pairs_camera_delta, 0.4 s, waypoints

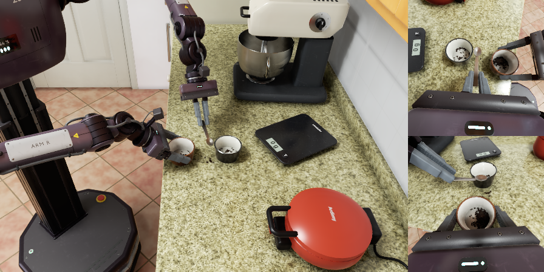R -67 39 1029, 74 31 60, 30 65 -70, 83. L -2 -45 1058, 15 98 10, -96 17 -20, 11. Camera 762, 2 -74 -68

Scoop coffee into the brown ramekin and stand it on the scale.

R: position x=+0 y=+0 z=-1 rotation rx=+0.0 ry=+0.1 rz=-0.1 grip=-13 | L: position x=-22 y=-3 z=-1 rotation rx=+0.6 ry=+12.6 rz=+12.2 grip=-11
